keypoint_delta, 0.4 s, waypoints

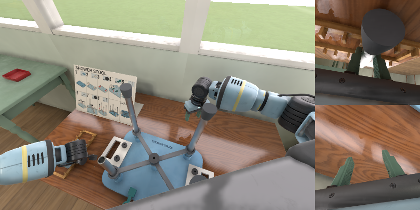R 193 543 407, 2 100 0, -94 2 -34, 60. L -438 627 230, -61 77 19, -31 0 -95, 25. Base. Camera 653, 0 74 67, 100 0 0

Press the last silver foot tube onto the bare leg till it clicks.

R500500500 L503482499508500523493500477 B500500500
